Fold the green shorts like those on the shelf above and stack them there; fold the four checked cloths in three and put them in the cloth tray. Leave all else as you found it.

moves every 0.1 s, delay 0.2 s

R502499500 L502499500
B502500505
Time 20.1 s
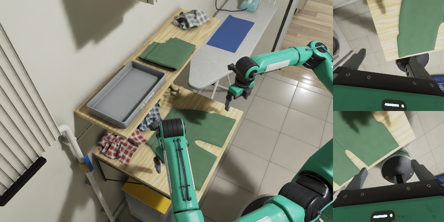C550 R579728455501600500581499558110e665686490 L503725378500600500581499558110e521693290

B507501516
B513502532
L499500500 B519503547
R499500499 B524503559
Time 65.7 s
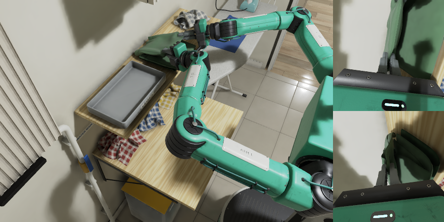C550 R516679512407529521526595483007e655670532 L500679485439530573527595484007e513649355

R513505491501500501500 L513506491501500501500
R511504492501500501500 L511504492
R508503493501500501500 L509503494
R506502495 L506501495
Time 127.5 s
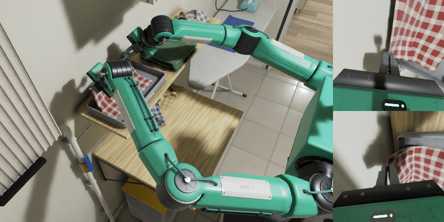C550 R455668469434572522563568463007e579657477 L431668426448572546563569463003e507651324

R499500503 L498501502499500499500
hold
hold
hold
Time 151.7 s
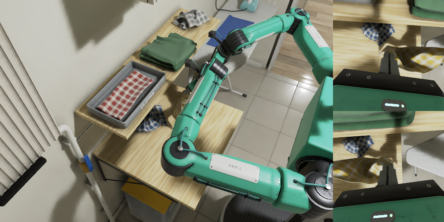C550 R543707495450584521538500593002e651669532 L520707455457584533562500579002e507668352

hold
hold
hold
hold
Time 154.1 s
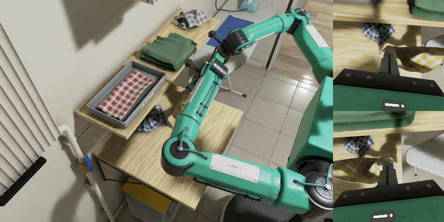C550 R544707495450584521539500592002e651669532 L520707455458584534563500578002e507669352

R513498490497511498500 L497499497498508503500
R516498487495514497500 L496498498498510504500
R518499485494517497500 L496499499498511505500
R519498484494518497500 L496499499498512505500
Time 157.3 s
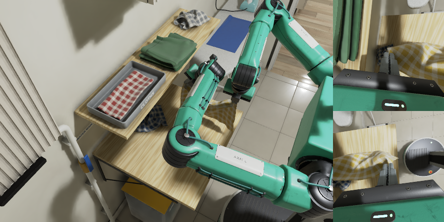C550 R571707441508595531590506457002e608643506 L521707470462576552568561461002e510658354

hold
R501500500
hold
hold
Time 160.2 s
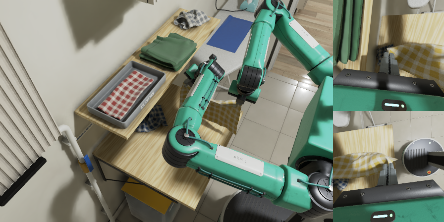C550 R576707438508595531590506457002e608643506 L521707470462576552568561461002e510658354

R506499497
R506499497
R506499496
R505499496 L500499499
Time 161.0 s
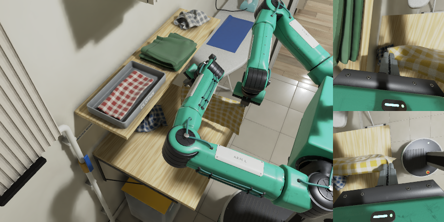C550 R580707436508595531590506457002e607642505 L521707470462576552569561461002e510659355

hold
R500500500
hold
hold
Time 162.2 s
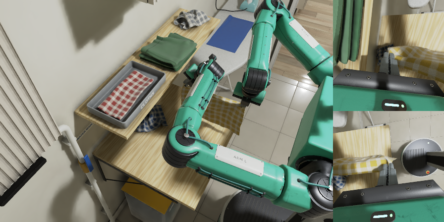C550 R580707436508595531590506457002e607642505 L521707470462576552569561461002e510658355

hold
hold
hold
hold
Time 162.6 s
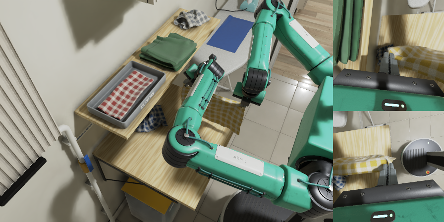C550 R580707436508595531590506457002e607642505 L521707470462576552569561461002e510658355

hold
hold
hold
hold
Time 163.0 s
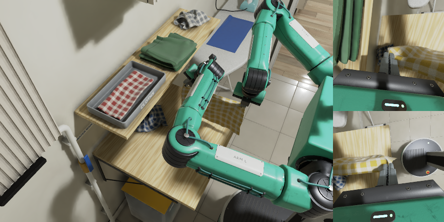C550 R580707436508595531590506457002e607642505 L521707470462576552569561461002e510658355

hold
R499500500500500499500 L498500500501500503500
R496502501 L496501501502500505500
R492504502499500498500 L493503502504501507500
R490506502499500498500 L491505502505501509500
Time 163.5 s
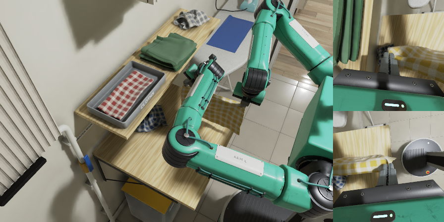C550 R579708436509595531590505457002e607643505 L520708470459574553567564462002e510659355

R490509498499500498500 L490509498505500509500
R490512493 L490511494505500508500
R490513488500500499500 L489512489504500505500
R490512485 L490512486502501503500
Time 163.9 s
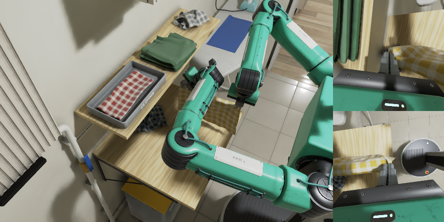C550 R574712436511595530591502458002e604646504 L516712470452565558558574466002e508662353

R491512484 L490512484501501502500
R491512484501501500500 L491512484
R492513484 L490513485501500501500
R492514484 L490514485501501500500
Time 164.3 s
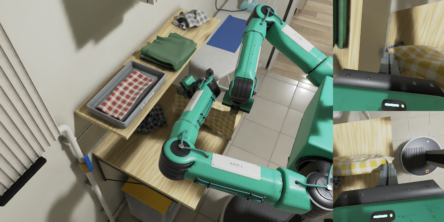C550 R570717431512595530590502457002e596649499 L512716465450563560556576467002e506666346

R492514485500500499500 L491514485e497507484
R492514485 L491513485501501499500
R493514485 L492513486
R493514485 L491514486500501499500
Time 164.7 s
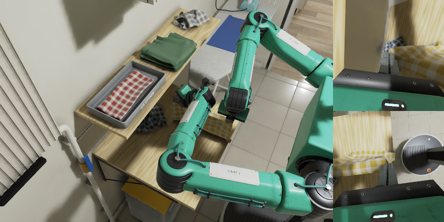C550 R566723425513594531590502457002e590653492 L507723458451562561556576467002e504670338

R493515485500500500500 L491515486500501499500
R493515485 L492515486500501499500
R493515485e488507484 L492514486500501499500
R493515485500500500500e488507483 L492514486500501499500
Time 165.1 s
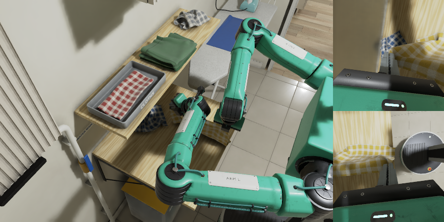C550 R562729419513594531590502457002e584657486 L504729452454563562557575467002e503674331

R494515485e488511483 L492514486500501498500
R494514485 L491515486500501498500
R493514486500500500500 L491514486500501498500
R493515486 L492514486499501497500
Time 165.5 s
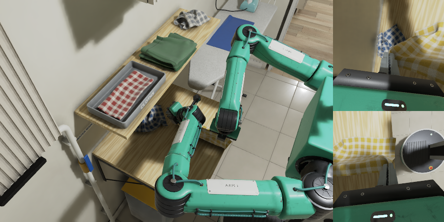C550 R558736412513594532591502458002e579660479 L500735446457565563559573466002e503677324

R493515485 L492514486499501497500
R493514485 L492515486499501497500
R494514485 L492515486499501496500
R494515485 L492514486499501496500e501499490
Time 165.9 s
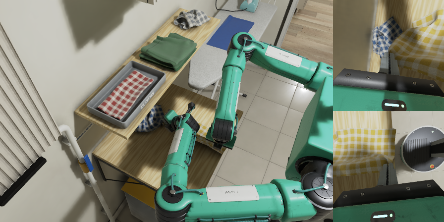C550 R554742406513594532591502458002e575665473 L496742440460567563562570464002e504679317

R494515486500501500500 L492514486499501496500
R494514485 L492514486498501497500
R493514485 L492513486498501497500
R493514485 L492513486499501496500
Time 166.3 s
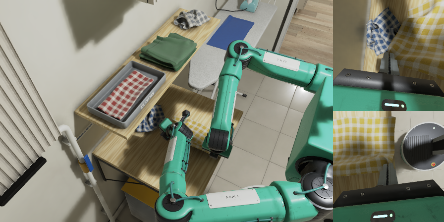C550 R551749400513594532590502457002e572670466 L492749434466570562565565462002e504679312

R493514485 L492513486499501496500
R493514484 L492513485499501496500
R493514484 L492512485499500496500
R493513484 L492512485499500496500
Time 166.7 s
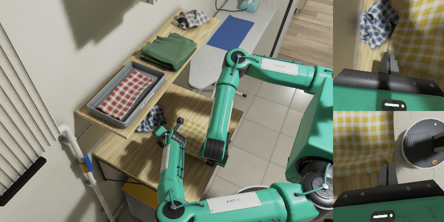C550 R547755394513594532590502457002e569674459 L488755428471573561568561460002e505680307

R493513485 L493512485498501496500
R493514485 L492512485498501496500
R493514485 L492510486499501497500e501494497
R493513484 L493510486499501497500
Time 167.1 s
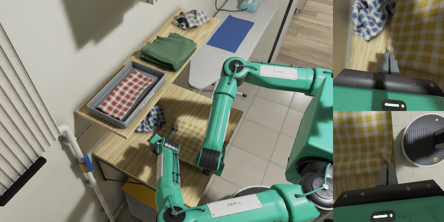C550 R543762386514594532590502457002e568679451 L484761420476577560572555458002e505679304

R495511486 L495509487499501497500
R496510489 L496507489500501497500
R497507492 L496504493500501498500
R498505495 L498502495
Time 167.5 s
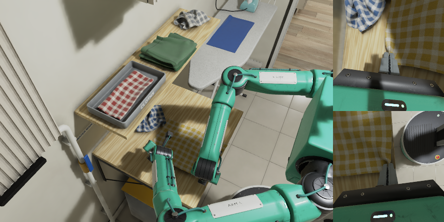C550 R540767381513594532590502457002e567683444 L481765414481578560574552457002e506677302

R500502497 L500501498499500499500
hold
L501499501500500500500
hold
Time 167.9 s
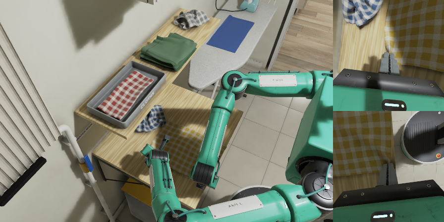C550 R539769379513594532590502457002e567684442 L480766413482579559575550456002e506676302

R502499500500500500532 L501499500500500501532
hold
hold
R501499501
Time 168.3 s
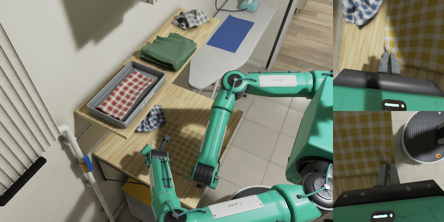C550 R539769379513594532590502457035e567684442 L479766413482578559574551456034e506677301

hold
hold
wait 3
R502499502 L504499502
hold
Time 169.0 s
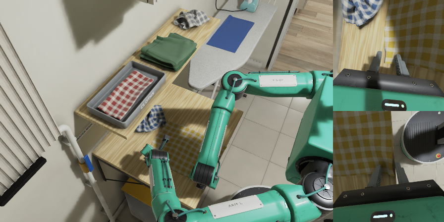C550 R539769379513594532590502457034e567684442 L480766413482578559574551456034e506677302

L503499502500500500500
hold
hold
R501498500500500500516 L502498499500500500516
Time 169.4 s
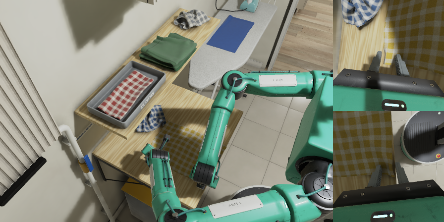C550 R539769379513594532590502457034e567684442 L480766414482578559574550456034e506677302

R501494499499500501500 L501494498499499500500
R500488498498500502500 L501489496498499499500
R499482499496501503500 L503484493496499498500
R500479501494502504500 L506482490494498497500
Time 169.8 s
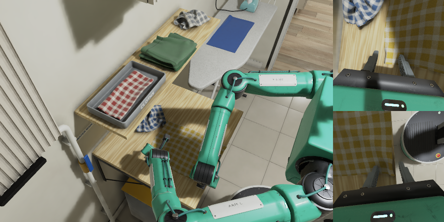C550 R539765379512595530590503457050e567683443 L480763412482580558575549456050e506675301

R503482510493501504500 L508485491493498496500
R506488519493501503500 L510491494494498496500e500489504
R507493524494501503500 L510496496495499497500
R507495525495501502500 L509497496495499497500
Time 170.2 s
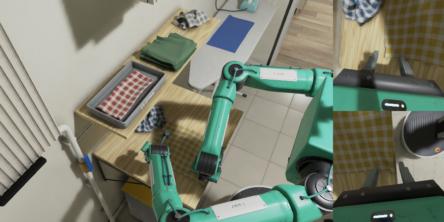C550 R540759384507598521589503455050e568678454 L483758409485585550579541454050e507670300

R507496524496500502500 L509497495495499497500
R507497524496500502500 L509497495496499498500
R508497525496501502500 L510498495496499498500
R507497525497501502500 L510498495496499498500
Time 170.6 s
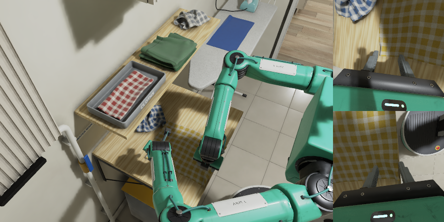C550 R542758394504599515589503454050e572677468 L486758407487589544581535453050e507667300

R507498525497500502500 L511498495496499498500
R507499525496500502500 L511498494496499497500
R506499525495501502500 L513499494496499497500
R505499525495501502500 L515499493495500497500e500494504
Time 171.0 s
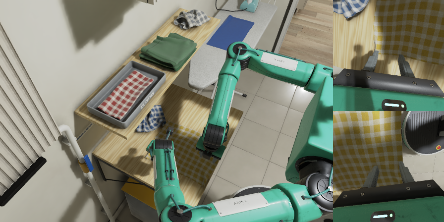C550 R545758405501600509588504453050e578676481 L490757404490592539583529452050e507666300

R504500525495501501500 L518500492494500496500
R504501526496501501500 L520500491494500496500
R503501525496501502500 L522501491494499496500
R503502525495501502500 L523501490494499496500e499505501
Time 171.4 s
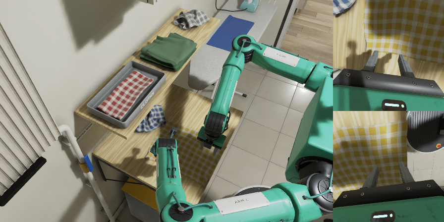C550 R546758414499600503588502452050e586677493 L496758401494595532584522451050e507664301

R503502525495501502500 L526502490494500496500e499509498
R503503525495500502500 L526503490494500496500e499507500
R501504523495500502500 L527504490494500496500
R501505522495501501500 L527505491494499496500
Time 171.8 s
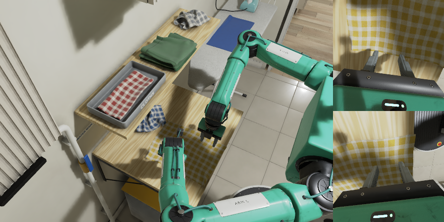C550 R547759426496600495587501451050e595679504 L507759396500597523586511450050e507666300

R500506518496501501500 L526507491494499496500
R500508515497501502500 L525508491494500496500
R499513511498500502500 L522512493495500497500
R500517508498500501500 L518517496497500498500
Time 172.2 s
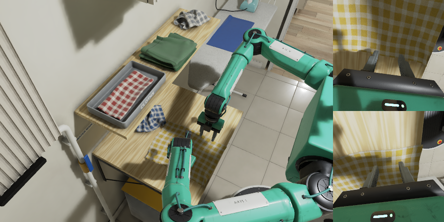C550 R546762432494599490587500450050e603682511 L517762393505599515587503450050e507666301

R500517504 L510517498e497505509
R500513501 L504513500e498505510
R501507499 L501506500
hold
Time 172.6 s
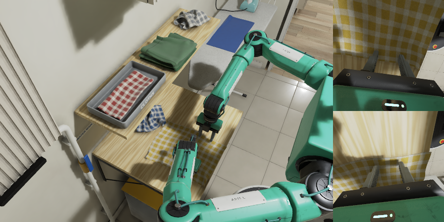C550 R546769434493599488587500450050e604686512 L521769392507599512587500450050e506668305

L501499500
hold
R501499500
hold
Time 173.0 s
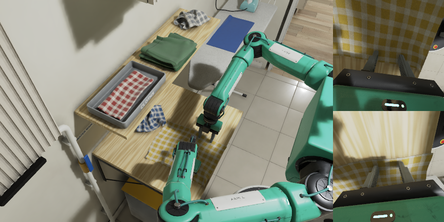C550 R546770434493599488587500450050e604687511 L521769392507599513587500450050e506669305

hold
L500499500
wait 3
R501500500 L502500500
R501501499 L502501500
R501502499
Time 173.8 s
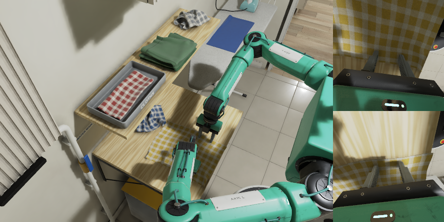C550 R546770434493599488587500450050e604687511 L521769392507599513587500450050e506669305

R501503500 L501501500
R501503500 L501501500
R501503500 L501502500
L501502501
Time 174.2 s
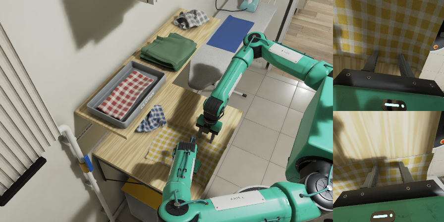C550 R546771434493599488587500450050e604687511 L521770392507599513587500450050e506670305

L501502501
hold
L501502500
hold
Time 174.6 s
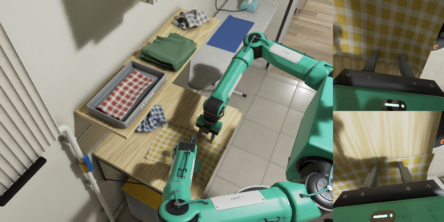C550 R546771434493599488587500450050e604687511 L521771392507599512587500450050e506670305

hold
R501503500500500500490 L501502500500500500490
R501503500500500500490 L501502500500500500490
R501502500500500500490 L501502500500500500490
R501502500500500500490 L501502500500500500490
R501503500500500500490 L501501500500500500490
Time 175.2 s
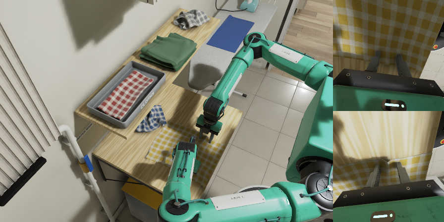C550 R546771434493599488587500450041e604687511 L521771392507599512587500450030e506670305

R501503500500500500490 L501502500500500500490
R501502500500500500490 L501502500500500500490
R501502500500500500490 L501502500500500500490
R501503500500500500490 L502501500500500500492
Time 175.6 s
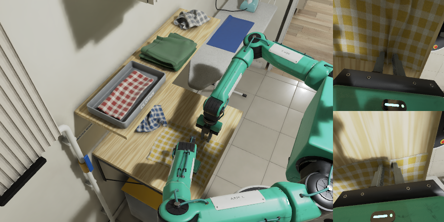C550 R546771434493599488587500450014e604687511 L521771392507599512587500450011e506670305

R501503500500500500493 L502502500500500500494
R501503500500500500494
hold
hold
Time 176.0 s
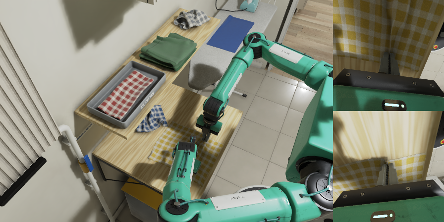C550 R545771434493599488587500450004e604687511 L521771392507599512587500450003e506670306

R501502500 L501501500
hold
L501502500
R502503500
hold
hold
hold
hold
hold
L501501500
hold
L501502500
R501502500
hold
R501503500
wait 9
R501502500
L501501500
R501503500
L501502500
hold
hold
hold
hold
hold
hold
hold
hold
R501502500
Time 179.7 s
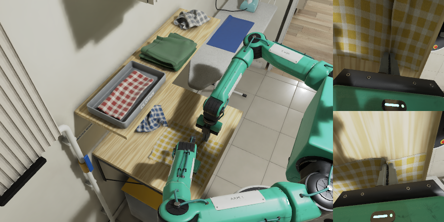C550 R545771434493599488587500450004e604687511 L521771392507599512587500450003e506670305

hold
R501503500
L501501500
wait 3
R501498501 L501497500500500501500
R501493501500501501500 L501492500
R500486501 L500485500501500502500
R501479501501500502500 L500479500
R500473501501500503500 L500473500501500502500
R499470501501500503500 L499469501501500503500e503484493
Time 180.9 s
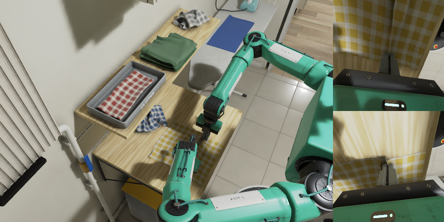C550 R545766434492599489586502450003e605685512 L521765392505599513587502450003e506668303

R499468502502500503500 L498468502502500504500e504482493
R498468502503500504500 L498468502503500505500
R498468502504500506500 L498468502504500506500
R497467502504500508500 L498466502504500508500
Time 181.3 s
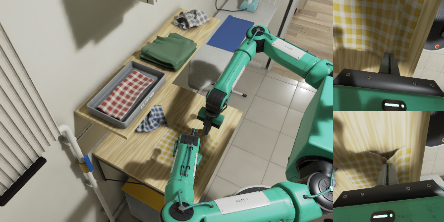C550 R544753435487599491586507450003e606677513 L519752392500599516586508450003e508661299

R498467502505500508500 L497467502504500509500
R497467503505500508500e503477499 L497467502504500508500e506486491
R496467502505500509500 L497467502505500508500e508484492
R496467503505500509500 L497467503505500509500
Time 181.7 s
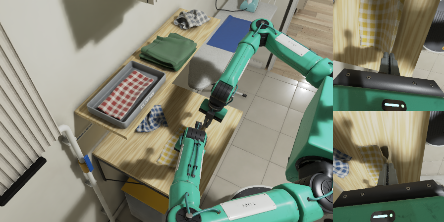C550 R543741436477597497585519451003e607668513 L518740393490597522585520451003e511655294

R497467503505500508500 L497467503505500509500
R497467503504500508500 L496467503504500508500
R496467503504500508500 L496467503504500508500
R496467503505500509500 L496467503505500509500
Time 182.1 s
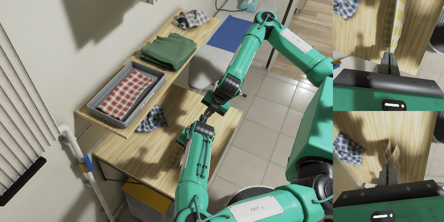C550 R541727437465594504582533453003e609659513 L516726394478593529582533453003e514649290

R496467503505500509500e504479496 L496466503505500509500e507489492
R495467502505501508500 L495466502505500508500e507489493
R494466501505501508500 L494466501505500509500e508489492
R494467500505500509500 L494467500505500509500e507494491
